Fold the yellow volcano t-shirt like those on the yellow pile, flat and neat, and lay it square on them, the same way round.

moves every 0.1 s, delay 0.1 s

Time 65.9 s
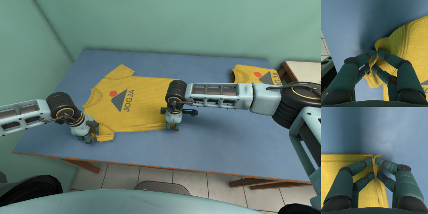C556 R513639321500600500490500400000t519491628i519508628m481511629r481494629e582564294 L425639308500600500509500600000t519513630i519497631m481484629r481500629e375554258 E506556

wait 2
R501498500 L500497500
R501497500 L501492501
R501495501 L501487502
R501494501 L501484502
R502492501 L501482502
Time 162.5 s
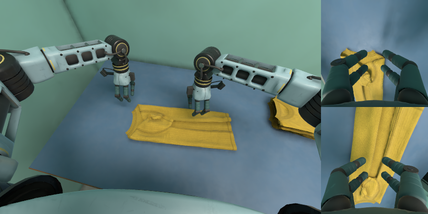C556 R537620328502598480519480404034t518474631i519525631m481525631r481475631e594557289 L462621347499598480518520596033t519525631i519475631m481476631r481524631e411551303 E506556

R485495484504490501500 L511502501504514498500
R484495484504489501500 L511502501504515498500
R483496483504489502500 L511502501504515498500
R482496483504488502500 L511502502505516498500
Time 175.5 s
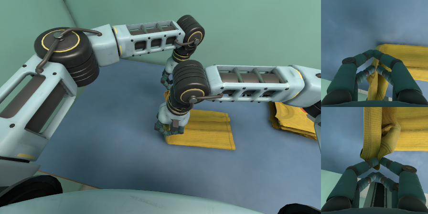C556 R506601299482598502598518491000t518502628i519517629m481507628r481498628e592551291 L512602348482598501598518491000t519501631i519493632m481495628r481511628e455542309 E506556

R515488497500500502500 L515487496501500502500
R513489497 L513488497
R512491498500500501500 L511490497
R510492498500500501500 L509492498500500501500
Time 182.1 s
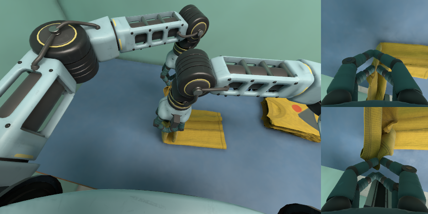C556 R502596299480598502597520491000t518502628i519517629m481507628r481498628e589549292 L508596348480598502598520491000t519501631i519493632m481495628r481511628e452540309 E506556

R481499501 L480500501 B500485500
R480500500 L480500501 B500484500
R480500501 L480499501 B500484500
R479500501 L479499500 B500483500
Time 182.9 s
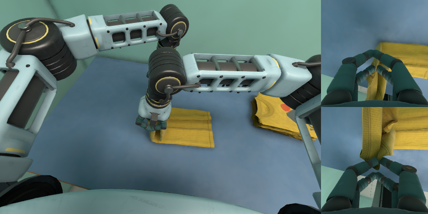C556 R489596300480598502597520491000t518502628i519517629m481507628r481498628e576549297 L495597349480598502598520491000t519501631i519493632m481495628r481511628e439539310 E506556

R477500501 L477499501 B500482500
R478500501 L477499501 B500482499
R477500501 L477500501 B500481500
R477499501 L477500501 B500482500
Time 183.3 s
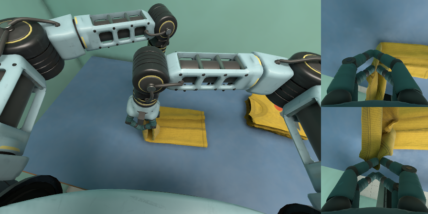C556 R482596301480598502597520491000t518502628i519517629m481507628r481498628e569549299 L487596349480598502598520491000t519501631i519493632m481495628r481511628e433539309 E506556

R477499501 L478500501 B500482500
R477499501 L477499501 B500482500
R477499501 L477499501 B500482500
R479499501 L478499501 B500483500
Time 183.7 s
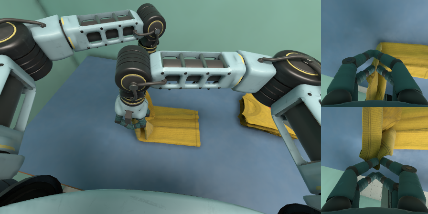C556 R474596302480598502598520491000t518502628i519517629m481507628r481498628e561548299 L480597350480598502598520491000t519501631i519493632m481494628r481511628e426539308 E506556

R479500501 L479499501 B500483500
R479500500 L479499501 B500483500
R480500500 L480499500 B500484500
R481499500 L481499500 B500485500
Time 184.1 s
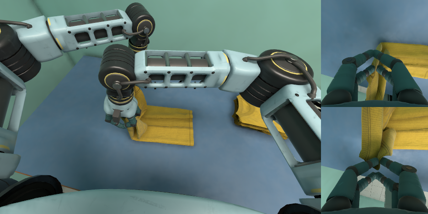C556 R467596302480598502597520491000t518502628i519517629m481507628r481498628e554548299 L473596351480598502598520491000t519501631i519493632m481494628r481511628e421539306 E506556

R482499501 L482500500 B500485500
R482499501 L483500501 B500486500
R484499501 L484500501e489497495 B500487500
R485499500 L485499501 B500488500
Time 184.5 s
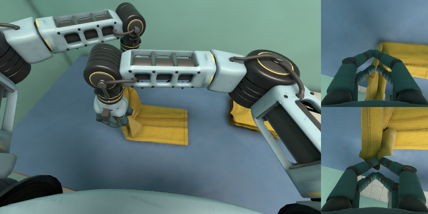C556 R461596303480598502597520491000t518502628i519517629m481507628r481498628e548547298 L467597352480598502598520491000t519501631i519493632m481494628r481511628e416539305 E506556

R485499500 L485499500 B500488500
R487500500 L486499500 B500489500
R488500500 L488499500 B500490500
R489500500 L489499500 B500491500
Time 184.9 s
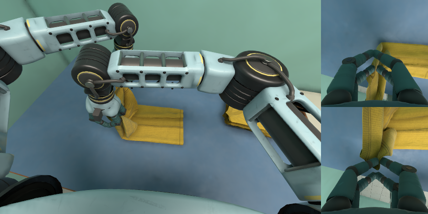C556 R456596303480598502597520491000t518502628i519517629m481507628r481498628e543547297 L462597352480598502598520491000t519501631i519493632m481494628r481511628e413538303 E506556

R490499500 L490499500 B500492500
R492499499 L491499499 B500493500
R493499499 L493499499 B500494500
R495499499 L495499499 B500495500
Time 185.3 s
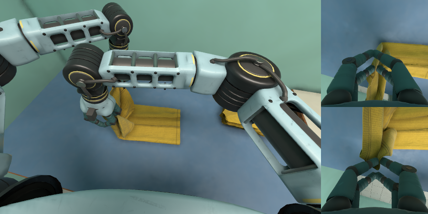C556 R452596304480598502597520491000t518502628i519517629m481507628r481498628e540547296 L458597352480598502597520491000t519501631i519493632m481494628r481511628e410539302 E506556

R496499499 L496499499 B500496500
R497499500 L497499499 B500497500
L498499499
hold
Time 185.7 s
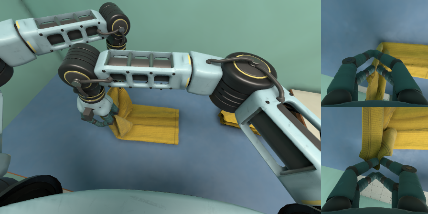C556 R451596304480598502597520491000t518502628i519517629m481507628r481498628e538547296 L456597353480598502597520491000t519501631i519493632m481494628r481511628e409539302 E506556

hold
hold
hold
hold
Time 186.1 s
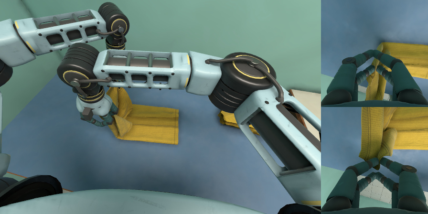C556 R451596304480598502597521491000t518502628i519517629m481507628r481498628e538547296 L456597353480598502597521491000t519501631i519493632m481494628r481511628e409539302 E506556

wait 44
R504500498 L504500498
R507501498500500501500 L507500498501500501500
R511501498500500502500 L511501498501500502500
R514502498500500503500 L513502498501500503500
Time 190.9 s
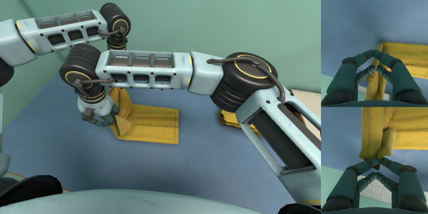C556 R452597304479598502597521491000t518502628i519517629m481507628r481498628e540548297 L458597352479598503597521491000t519501631i519493632m481494628r481511628e411539302 E506556

R515502498500500503500 L515503497501500503500
R517503498500500503500 L516504497501500503500
R518504497501500503500 L517504497501500503500
R519505497501500504500 L519505497501500504500
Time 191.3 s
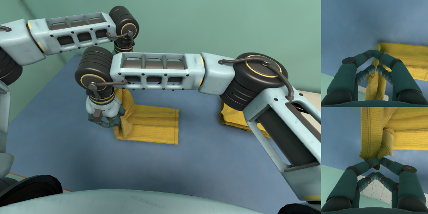C556 R457598303475597503596525491000t518502628i519517629m481507628r481498628e547549298 L462598352475597503597525491000t519501631i519493632m481494628r481511628e415539304 E506556

R521506496500500504500 L520505497502500504500
R522507497500500504500 L522506497502500504500
R523508497500500504500 L522508497502500504500
R524509497500499504500 L523509496502500505500
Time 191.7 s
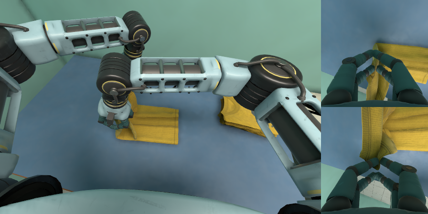C556 R463600303471596503595530491000t518502628i519517629m481507628r481498628e556551299 L469601351471596505595529492000t519501631i519493632m481494628r481511628e421539307 E506556

R524510496500499505500 L523510496502500505500
R525511496500500505500 L524510496502500505500
R525512496500500505500 L524511496502500505500
R524513496500500505500 L524513496502500505500
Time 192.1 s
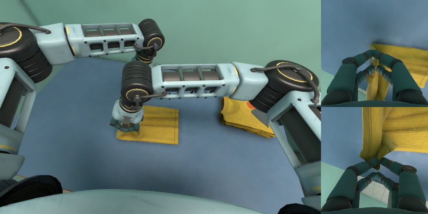C556 R471603302465594503593535491000t518502628i519517629m481507628r481498628e566554299 L476604351465594507593535493000t519501631i519493632m481494628r481511628e429541309 E506556

R524515496500500505500t501523482 L524515496502500505500
R524517496501500505500 L523516496502500505500r500465474
R524518496501500505500 L523517496502499505500
R523519497501500505500 L522518496502500505500
